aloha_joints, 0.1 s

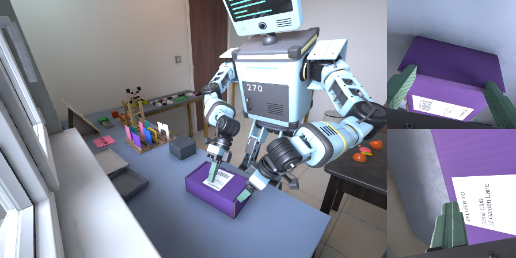R joints 91 -12 -87 46 40 -60 -28, 650 108 106, 58 9 -81, -80 -10 -59, 0. L joints 81 39 -68 71 92 -69 -59, 586 221 84, 6 -46 -89, 99 14 0, 91. Torso joints 456. Base. Camera 1029 474 552, -59 -69 -41, -74 67 -7
[1.416, 0.677, -1.192, 1.233, 1.600, -1.210, -1.024, 0.83, 1.587, -0.204, -1.524, 0.806, 0.703, -1.053, -0.492, 0.00, 0.456, 0.000, 0.000, 0.000]

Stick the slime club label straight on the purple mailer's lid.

[1.403, 0.663, -1.202, 1.210, 1.583, -1.193, -1.037, 0.82, 1.573, -0.271, -1.509, 0.641, 0.736, -0.987, -0.579, 0.03, 0.455, 0.000, 0.000, 0.000]
